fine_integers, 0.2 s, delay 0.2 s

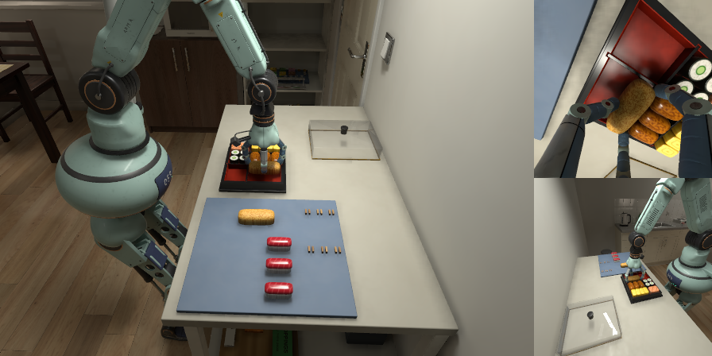R 391 -26 51, 0 0 -100, -4 100 0, 68, tips 0 -14 147, 49 29 147, -48 29 147. Base. Camera 424 -834 641, -2 79 -62, 100 3 0
39069,-2585,5111,-608,31368,-38,6819,0,-1410,14679,4854,2884,14689,-4772,2876,14681,0,0,0

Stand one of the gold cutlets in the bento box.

39097,-2506,5066,-603,31364,-32,6974,0,-1610,14679,5254,3084,14689,-5173,3076,14681,-17,6,-1
